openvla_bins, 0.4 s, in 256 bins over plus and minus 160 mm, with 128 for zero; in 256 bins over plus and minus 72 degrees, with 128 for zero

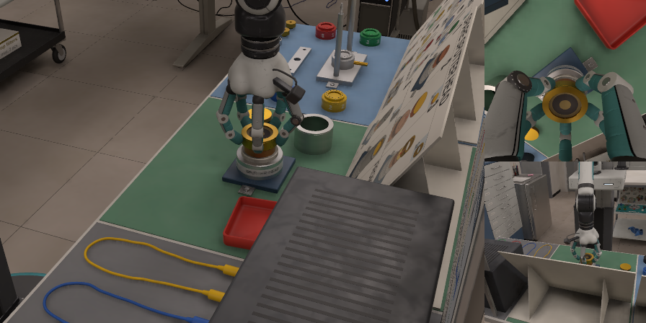R 29 -47 1099, 1 83 56, -92 -21 32, 56, tips 0 -36 147, 34 -11 146, 21 29 146, -21 29 146, -34 -11 146. Base. Camera 664, -1 -82 -57

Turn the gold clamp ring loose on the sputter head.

128 128 128 128 126 127 94 128 116 132 144 125 134 137 142 134 119 141 134 113 124 134 128 128 128
